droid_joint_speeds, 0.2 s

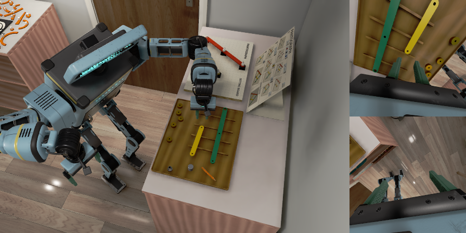R joints 19 125 30 118 127 -86 40, 394 -338 236, 0 0 -100, 0 -100 0, 110. L joints 123 40 -81 95 -88 100 -1, 545 212 109, -1 0 -100, -83 -56 0, 33. Torso joints 345. Base. Camera 994 -493 1239, -39 45 -80, 78 62 -4

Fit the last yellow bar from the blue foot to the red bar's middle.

[0.00, 0.00, 0.00, 0.00, 0.00, 0.00, 0.00, 0.00, -0.08, -0.57, -0.09, -0.43, -0.15, -0.16, -0.45, 0.67, 0.001, 0.000, 0.000, 0.00]
